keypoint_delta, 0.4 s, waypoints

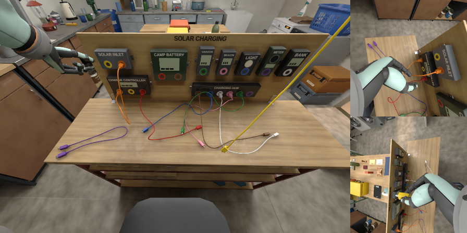R 279 -125 288, -51 32 80, 51 86 -2, 1, tips 13 29 104, 14 47 106, 6 38 52. L -269 173 360, 55 46 70, 64 -77 0, 10, tips 13 -23 105, 12 -56 105, 5 -36 62. Base. Head 0 42. Camera 503, 0 76 65, 100 0 0

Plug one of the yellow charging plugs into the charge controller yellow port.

R407489545500502500496495500t506526488i505473486m500500500 L498501501498503499503496499t500499499i500499500m500500500 B500500500
